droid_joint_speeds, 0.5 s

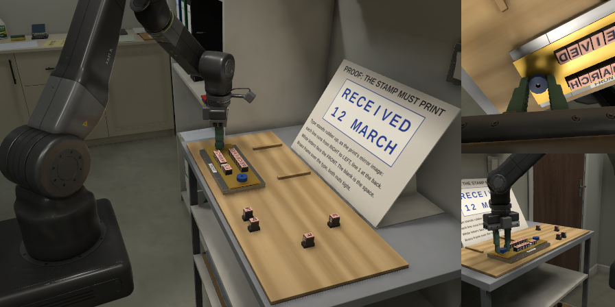R joints -36 44 88 0 48 62, 504 236 49, 0 0 -100, -45 -89 0, 26. Torso joints 485. Base. Camera 108 -727 554, 36 81 -46, 91 -41 0

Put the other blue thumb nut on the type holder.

[0.00, 0.00, -0.01, 0.01, 0.01, 2.09, 0.85, 0.000, 0.000, 0.000, 0.000]
